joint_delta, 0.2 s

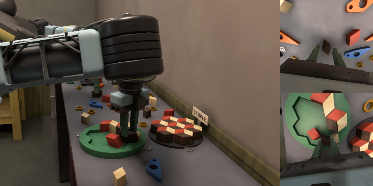R joints 136 30 -108 112 -82 75 -41, 455 -104 53, 0 0 -100, 87 50 0, 26. L joints 128 74 -102 117 89 -85 30, 439 381 37, 0 1 -100, -22 -98 -1, 43. Torso joints 355. Base. Camera 245 -817 401, 30 91 -30, 95 -30 5

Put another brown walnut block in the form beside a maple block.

R498501498499497499499496
